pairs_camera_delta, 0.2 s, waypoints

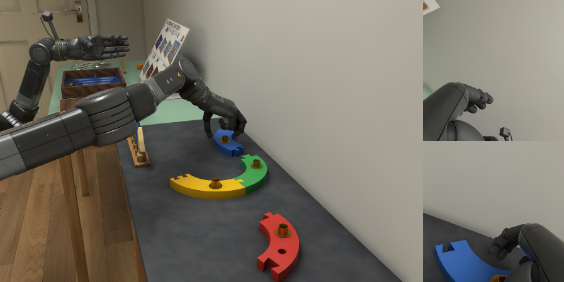R 33 -26 1159, 6 82 57, 99 -12 6, 62, tips 15 8 124, 24 85 125, 7 85 125, -10 40 66, -21 39 59. L -300 -285 1186, 72 18 -67, -69 29 -66, 96, tips 15 12 123, 21 -106 124, 4 -106 125, -13 -107 122, -28 -104 102. Camera 1255, 0 -93 -38

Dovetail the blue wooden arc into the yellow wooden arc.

R: position x=+0 y=+6 z=+2 grip=-1 thumb thumb_x=+0 thumb_y=+0 thumb_z=+0 index index_x=+0 index_y=+0 index_z=+0 middle middle_x=+0 middle_y=+0 middle_z=+0 ring ring_x=+0 ring_y=+0 ring_z=-1 little little_x=+0 little_y=+0 little_z=+0 | L: position x=+0 y=+0 z=+0 rotation rx=+0.1 ry=+0.0 rz=+0.0
